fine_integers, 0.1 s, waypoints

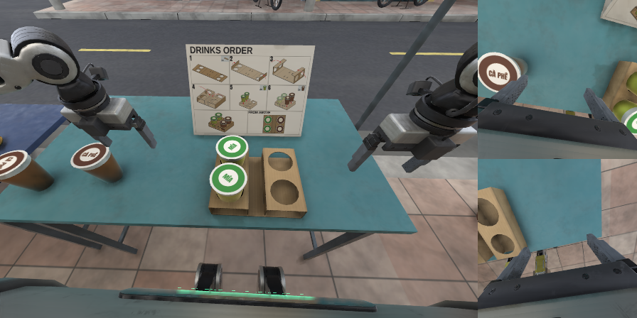R 339 -299 167, 0 -1 -100, 1 -100 1, 110. L 398 295 153, 12 -1 -99, -1 -100 1, 110. Base. Head 2 52. Camera 115 3 460, 61 3 -79, 4 -100 0
33851,-29945,16688,31283,92,70,11000,39777,29505,15332,31297,-115,1924,11000,0,0,0,408,9078

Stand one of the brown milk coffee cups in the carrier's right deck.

33862,-29982,16668,31273,92,66,11000,38618,37305,15102,31352,-93,1921,11000,19,2,13,390,9022
